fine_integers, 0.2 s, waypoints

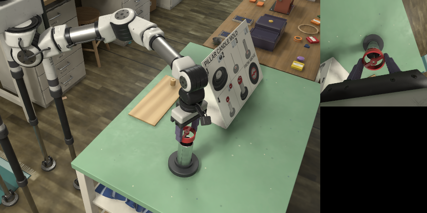R 859 68 170, 0 0 -100, -30 -95 0, 58. Camera 1141 -587 935, -37 63 -68, 84 53 3
85877,6794,17038,-31017,4760,-15,5779

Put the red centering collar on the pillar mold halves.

85793,6744,16539,-31021,4760,-11,4798
